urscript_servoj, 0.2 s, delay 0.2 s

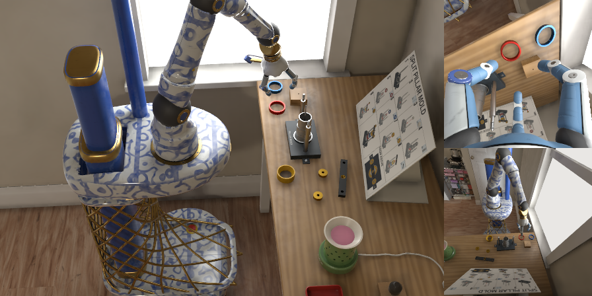R joints -41 21 -4 122 2 23 -2, 408 272 125, 19 14 -97, 76 60 24, 76, tips 0 -46 147, 40 23 146, -40 23 147. Torso joints 524. Base. Camera 179 -1242 1537, 1 66 -75, 100 -4 -2
servoj([-0.7238, 0.3718, -0.0647, 2.1218, 0.0426, 0.4045, -0.0353])
rq_move(118)
set_thumb([0.000, -0.046, 0.147])
set_index([0.040, 0.023, 0.146])
set_middle([-0.040, 0.023, 0.147])
set_torso([0.524])
set_base([0.000, 0.000, 0.0000])

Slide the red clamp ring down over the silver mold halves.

servoj([-0.7126, 0.4257, -0.0533, 2.1369, 0.0531, 0.3324, -0.0426])
rq_move(117)
set_thumb([0.000, -0.047, 0.147])
set_index([0.040, 0.023, 0.147])
set_base([0.000, 0.000, 0.0002])
